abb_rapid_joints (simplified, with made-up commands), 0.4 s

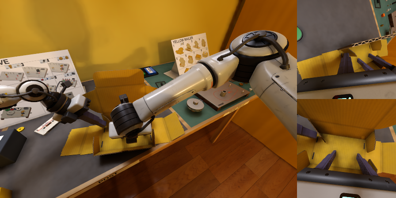R joints 103 9 -112 112 -110 74 -70, 433 3 18, 42 -1 -91, -2 -100 0, 85. L joints 106 49 -119 100 -59 46 -147, 492 134 44, 10 -53 -84, -7 -85 52, 0. Torso joints 278. Base. Camera 151 -14 456, 75 -13 -65, -17 -99 0
T_ROB_R: MoveAbsJ [103.3,9.0,-111.6,112.2,-110.0,73.9,-70.4], v10, fine, tool0;
T_ROB_R: g_MoveTo 85.4;
T_ROB_L: MoveAbsJ [106.2,49.5,-119.2,100.4,-59.0,46.1,-147.5], v10, fine, tool0;
T_ROB_L: g_MoveTo 0.0;
Set_torso [277.7];
Set_base [0.0,0.0,0.0];

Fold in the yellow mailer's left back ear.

T_ROB_R: MoveAbsJ [101.8,9.1,-112.8,111.4,-110.9,72.5,-70.5], v30, fine, tool0;
T_ROB_R: g_MoveTo 85.5;
T_ROB_L: MoveAbsJ [102.6,42.8,-117.4,94.9,-58.4,44.6,-146.7], v100, fine, tool0;
T_ROB_L: g_MoveTo 0.3;
Set_torso [276.7];
Set_base [0.0,-0.1,0.0];
